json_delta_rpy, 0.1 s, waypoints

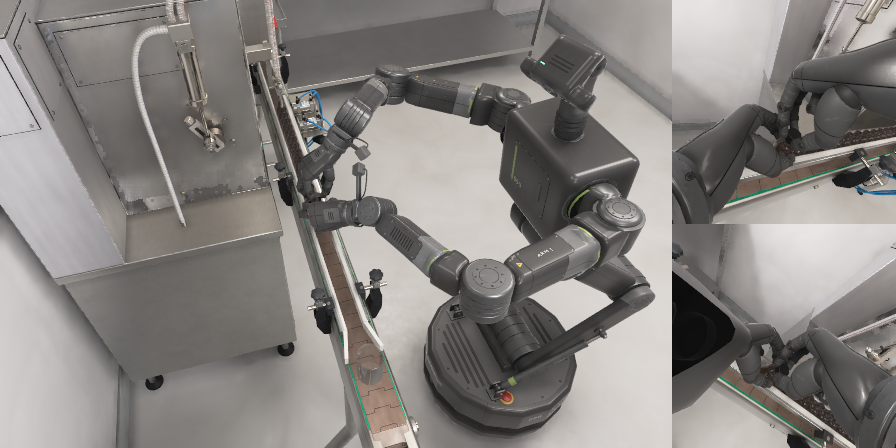R 591 -148 1011, 1 0 -100, 99 11 1, 9, tips 15 35 123, 24 56 125, 3 62 126, -10 43 56, -22 41 51. L 595 -148 976, 0 -81 -59, -100 0 0, 24, tips 14 -29 124, 23 -66 125, 6 -70 125, -11 -42 56, -22 -42 51. Camera 757 783 1884, -15 -68 -72, -97 26 -4

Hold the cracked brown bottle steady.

{"right": {"position": {"x": -4.1, "y": -0.4, "z": -0.3}, "rotation": {"roll": 0.0, "pitch": 0.2, "yaw": 1.7}, "grip": 0.00, "thumb": {"thumb_x": 3.1, "thumb_y": 31.6, "thumb_z": -15.4}, "index": {"index_x": -4.2, "index_y": -16.5, "index_z": -7.6}, "middle": {"middle_x": 2.5, "middle_y": -23.4, "middle_z": -12.7}, "ring": {"ring_x": -0.1, "ring_y": 0.2, "ring_z": -0.2}, "little": {"little_x": 0.9, "little_y": -0.1, "little_z": 0.1}}, "left": {"position": {"x": 0.2, "y": 1.3, "z": -0.4}, "rotation": {"roll": -0.1, "pitch": 0.2, "yaw": 0.2}, "grip": 0.10, "thumb": {"thumb_x": 6.6, "thumb_y": -36.7, "thumb_z": -17.0}, "index": {"index_x": -1.7, "index_y": 19.0, "index_z": -6.5}, "middle": {"middle_x": -0.6, "middle_y": 17.9, "middle_z": -7.3}, "ring": {"ring_x": 0.7, "ring_y": 0.5, "ring_z": 0.6}, "little": {"little_x": 0.4, "little_y": 0.0, "little_z": -0.1}}}
